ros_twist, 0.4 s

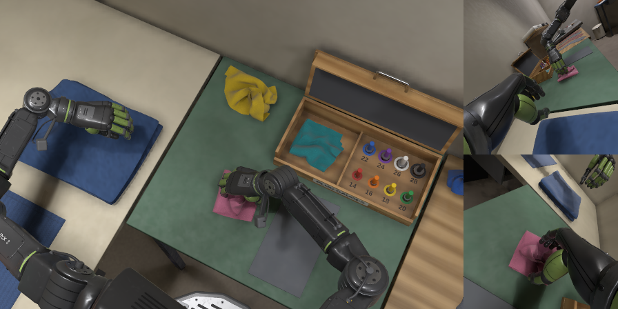R 448 55 883, 1 -3 -100, -13 99 -3, 73, tips 15 3 124, 21 91 126, 4 90 125, -12 91 122, -28 92 108. L 433 396 993, 16 -44 -89, -31 83 -46, 27, tips 15 -26 124, 21 -68 125, 4 -68 125, -12 -68 122, -28 -69 109. Base. Camera 84 -174 2371, 29 19 -94, 45 -89 -4

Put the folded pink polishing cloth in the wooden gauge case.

right_twist: {linear: {x: -0.007, y: 0.004, z: -0.002}, angular: {x: -0.01, y: 0.00, z: 0.03}}
right_gripper: {position: 0.073}
right_thumb: {thumb_x: 0.000, thumb_y: 0.000, thumb_z: 0.000}
right_index: {index_x: 0.000, index_y: 0.000, index_z: 0.000}
right_middle: {middle_x: 0.000, middle_y: 0.000, middle_z: 0.000}
right_ring: {ring_x: 0.000, ring_y: 0.000, ring_z: 0.000}
right_little: {little_x: 0.000, little_y: 0.000, little_z: 0.000}
left_twist: {linear: {x: 0.000, y: 0.000, z: 0.000}, angular: {x: 0.00, y: 0.00, z: 0.00}}
left_gripper: {position: 0.027}
left_thumb: {thumb_x: 0.000, thumb_y: 0.000, thumb_z: 0.000}
left_index: {index_x: 0.000, index_y: 0.000, index_z: 0.000}
left_middle: {middle_x: 0.000, middle_y: 0.000, middle_z: 0.000}
left_ring: {ring_x: 0.000, ring_y: 0.000, ring_z: 0.000}
left_little: {little_x: 0.000, little_y: 0.000, little_z: 0.000}
cmd_vel: {linear: {x: 0.000, y: 0.000}, angular: {z: 0.000}}
